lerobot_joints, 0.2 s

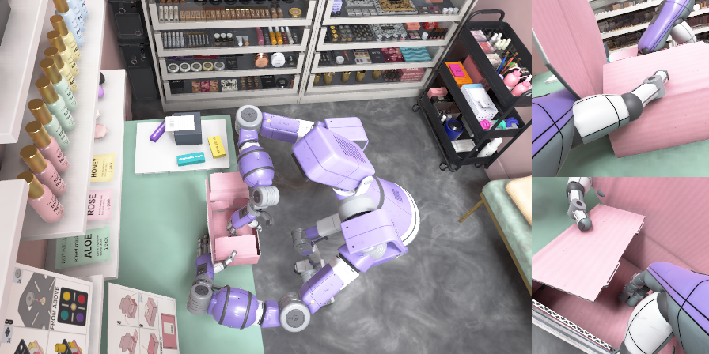R joints 127 27 -99 126 65 -85 105, 417 -1 849, -23 6 -97, 97 -4 -23, 80, tips 15 0 124, 21 94 125, 4 95 125, -12 95 122. L joints 90 29 -44 64 106 -91 -52, 538 101 828, -35 -26 -90, -13 97 -23, 71, tips 100 -62 72, 25 -143 96, 5 -153 102, -18 -146 97. Torso joints 323. Base. Camera 566 588 2180, -17 -51 -84, -98 18 8
{"right_j1.pos": 127.0, "right_j2.pos": 27.2, "right_j3.pos": -99.0, "right_j4.pos": 125.9, "right_j5.pos": 64.6, "right_j6.pos": -85.0, "right_j7.pos": 104.7, "right_grip.pos": 83, "right_thumb_x.pos": 15.1, "right_thumb_y.pos": 0.0, "right_thumb_z.pos": 124.5, "right_index_x.pos": 20.8, "right_index_y.pos": 94.1, "right_index_z.pos": 124.9, "right_middle_x.pos": 3.9, "right_middle_y.pos": 95.1, "right_middle_z.pos": 125.2, "right_ring_x.pos": -12.4, "right_ring_y.pos": 94.7, "right_ring_z.pos": 121.6, "left_j1.pos": 89.5, "left_j2.pos": 29.5, "left_j3.pos": -44.5, "left_j4.pos": 64.2, "left_j5.pos": 105.9, "left_j6.pos": -90.7, "left_j7.pos": -52.4, "left_grip.pos": 74, "left_thumb_x.pos": 100.3, "left_thumb_y.pos": -61.8, "left_thumb_z.pos": 71.7, "left_index_x.pos": 24.8, "left_index_y.pos": -143.4, "left_index_z.pos": 96.3, "left_middle_x.pos": 4.6, "left_middle_y.pos": -153.1, "left_middle_z.pos": 102.1, "left_ring_x.pos": -18.0, "left_ring_y.pos": -145.6, "left_ring_z.pos": 97.1, "t1.pos": 322.8, "forward.pos": 0.0, "left.pos": 0.0, "turn_left.pos": 0.0}

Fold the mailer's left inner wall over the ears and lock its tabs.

{"right_j1.pos": 126.3, "right_j2.pos": 27.6, "right_j3.pos": -99.0, "right_j4.pos": 125.1, "right_j5.pos": 65.7, "right_j6.pos": -83.8, "right_j7.pos": 103.3, "right_grip.pos": 89, "right_thumb_x.pos": 15.2, "right_thumb_y.pos": -1.5, "right_thumb_z.pos": 124.5, "right_index_x.pos": 20.8, "right_index_y.pos": 97.0, "right_index_z.pos": 124.9, "right_middle_x.pos": 5.9, "right_middle_y.pos": 109.1, "right_middle_z.pos": 125.2, "right_ring_x.pos": -12.4, "right_ring_y.pos": 97.6, "right_ring_z.pos": 121.6, "left_j1.pos": 89.9, "left_j2.pos": 29.1, "left_j3.pos": -45.3, "left_j4.pos": 64.3, "left_j5.pos": 104.6, "left_j6.pos": -90.6, "left_j7.pos": -53.0, "left_grip.pos": 71, "left_thumb_x.pos": 94.4, "left_thumb_y.pos": -64.3, "left_thumb_z.pos": 77.9, "left_index_x.pos": 28.4, "left_index_y.pos": -142.2, "left_index_z.pos": 97.7, "left_middle_x.pos": 4.6, "left_middle_y.pos": -153.0, "left_middle_z.pos": 102.7, "left_ring_x.pos": -18.2, "left_ring_y.pos": -147.1, "left_ring_z.pos": 95.7, "t1.pos": 322.4, "forward.pos": 0.0, "left.pos": -0.2, "turn_left.pos": 0.0}
